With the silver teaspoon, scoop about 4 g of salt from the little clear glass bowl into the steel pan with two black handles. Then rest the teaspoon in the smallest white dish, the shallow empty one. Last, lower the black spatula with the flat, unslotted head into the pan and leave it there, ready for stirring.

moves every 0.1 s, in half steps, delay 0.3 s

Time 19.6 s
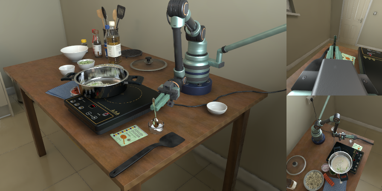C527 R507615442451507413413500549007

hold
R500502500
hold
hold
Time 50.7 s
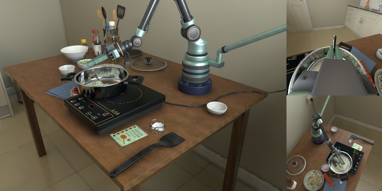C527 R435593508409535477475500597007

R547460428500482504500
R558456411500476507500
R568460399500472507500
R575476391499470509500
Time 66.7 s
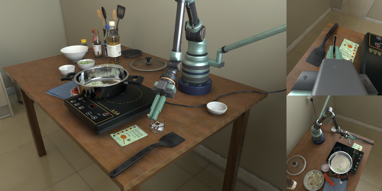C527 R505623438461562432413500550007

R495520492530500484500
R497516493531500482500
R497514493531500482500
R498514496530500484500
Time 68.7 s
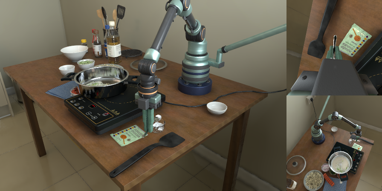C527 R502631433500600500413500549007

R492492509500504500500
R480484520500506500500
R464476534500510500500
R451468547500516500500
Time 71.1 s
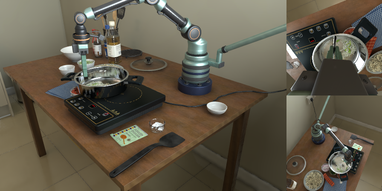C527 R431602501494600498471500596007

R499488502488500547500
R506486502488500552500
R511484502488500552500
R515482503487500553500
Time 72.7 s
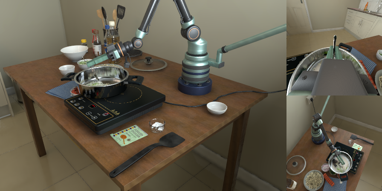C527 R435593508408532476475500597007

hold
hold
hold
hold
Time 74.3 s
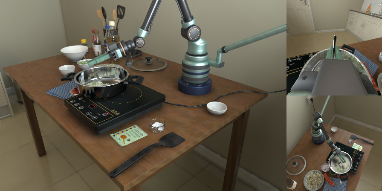C527 R440588500410530470468499595007

R578496391498468511500
R580518392496468509500
R580538395495470508500
R584550404495470508500
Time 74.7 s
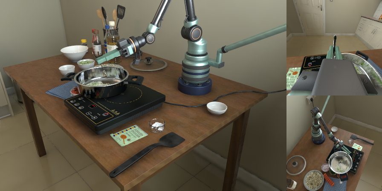C527 R455582480416525452450497586007

R587558413494472506500
R592562424492472505500
R600560431492472505500
R607554441493472500500
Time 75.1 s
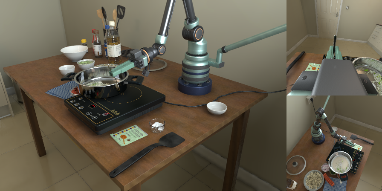C527 R473590459427518434432496574007

R611548450494472498500
R597542468497476498500
R574540481496482495500
R538546489494492494500
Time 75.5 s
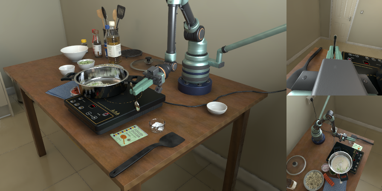C527 R494602446442513420419498559007

R509550494495498492500
R499540497
R498526499499500497500
R497512501
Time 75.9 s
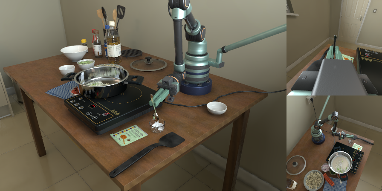C527 R507612442450511414414503550007

R499504502
hold
hold
hold
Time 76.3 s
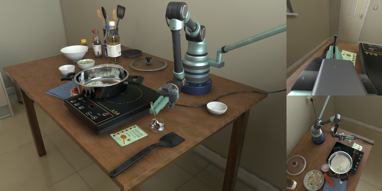C527 R506617442450511414414505550007

hold
hold
R493500493498502496500
R487500487494502491500
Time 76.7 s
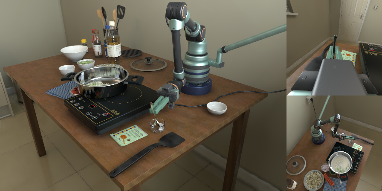C527 R506617442450512414414505550007

R486500489493504486500
R485502493490504482500
R488506504487508472500
R489508514482510465500
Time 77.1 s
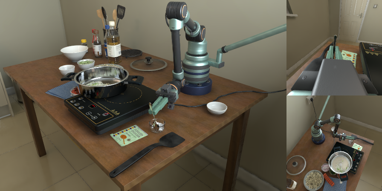C527 R505617440450512414415511551007

R490510520482510465500
R494510520489508469500
R501506517502504482500
R508502510514498500500
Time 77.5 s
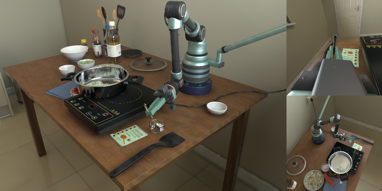C527 R502618442448514416423535553007

R515498503525492514500
R519494496531486525500
R519496489534482532500
R516500486535482530500
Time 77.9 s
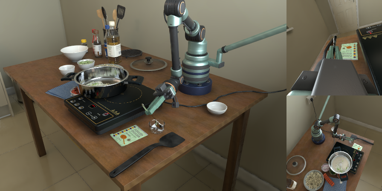C527 R503619445448522417427539556007

R506506483533486515500
R498512482530494498500
R493514481529498488500
R492514483529498485500
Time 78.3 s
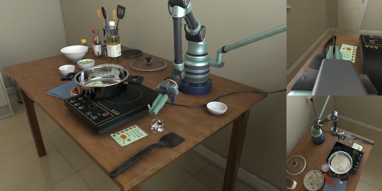C527 R506619443453533418415508552007

R491516485529498485500
R493518486530500484500
R493518486528500482500
R493520488528500482500
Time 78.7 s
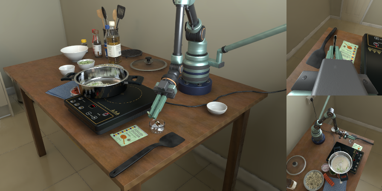C527 R505622439458554427414503551007

R495522490531500482500
R494520491531498482500
R497516493533496483500
R500516493533496483500
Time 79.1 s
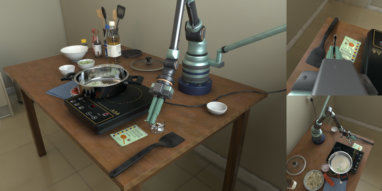C527 R503626435466573441414502552007

R500516493533496483500
R499514494533496483500
R500512496530498484500
R499514497530500484500
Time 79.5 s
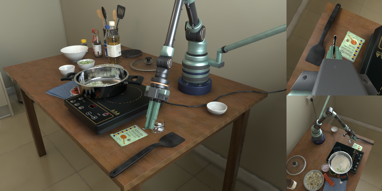C527 R502629433478589460413501550007

R499512497531500482500
R498508499530500484500
R500496500523500486500
R501484503514500493500
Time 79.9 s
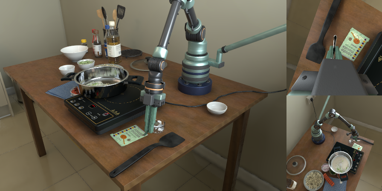C527 R502632432490598483413500549007

R501486503507500497500
hold
R500500500500500500500
hold
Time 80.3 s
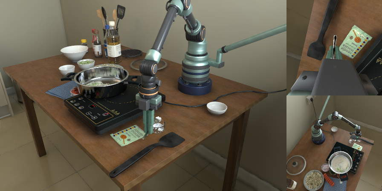C527 R502631432499600497413500549007

hold
hold
hold
R492494509500504500500
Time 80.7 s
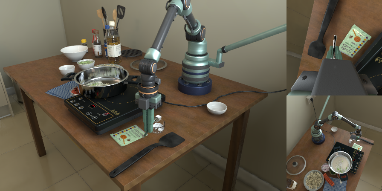C527 R502631432499600498413500549007

R480486520500506500500
R464476534500510500500
R451468547500516500500
R441460557500520500500
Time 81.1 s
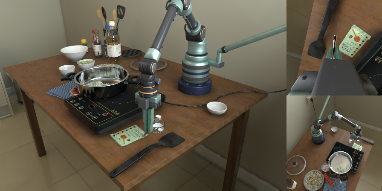C527 R501629434499600498414500551007

R435456563500522500500
R431454565500522500500
R431456565500522500500
R433458564500522500500
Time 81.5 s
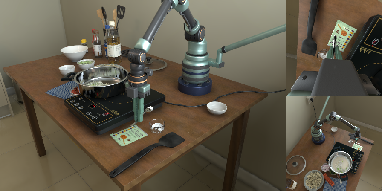C527 R489622444498600497421500561007

R431458565499522502500
R430460567499522502500
R429464569500522500500
R428468570500522500500
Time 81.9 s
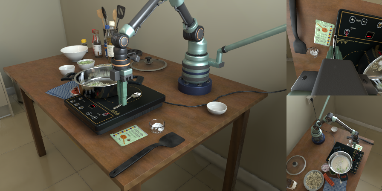C527 R474612458497600498432500573007

R429474569499522502500
R428480570499522502500
R426484574499522502500
R428490575499522502500
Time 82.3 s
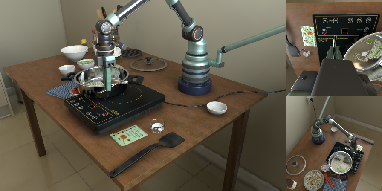C527 R458605473496600498446500584007

R428496575499522502500
R427500576499522502500
R430504571500520504500
R438504562497516512500
